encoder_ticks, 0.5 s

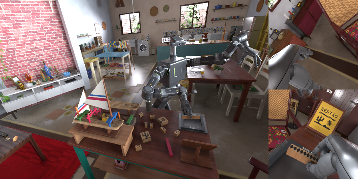R joints 68 63 -87 131 18 -95 120, 440 -299 1011, 36 0 -93, 66 -71 25, 6, tips 16 31 124, 16 59 125, 6 45 63, -11 43 56, -22 42 51. L joints 97 27 -46 74 55 -108 31, 569 206 1342, 0 0 -100, -100 0 0, 96, tips 15 12 123, 21 -106 124, 4 -106 125, -13 -107 122, -28 -104 102. Torso joints 386. Base. Camera 891 -1082 1710, -76 47 -45, 56 82 -10
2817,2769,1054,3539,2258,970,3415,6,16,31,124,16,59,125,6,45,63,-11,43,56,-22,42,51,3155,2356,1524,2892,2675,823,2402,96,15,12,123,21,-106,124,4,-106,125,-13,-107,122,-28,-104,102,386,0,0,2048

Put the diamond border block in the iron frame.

2806,2646,1073,3458,2335,849,3442,0,17,44,120,17,47,121,6,45,64,-10,43,56,-21,41,51,3155,2357,1525,2895,2676,822,2404,96,15,12,123,21,-106,124,4,-106,125,-13,-107,122,-28,-104,102,386,0,0,2048
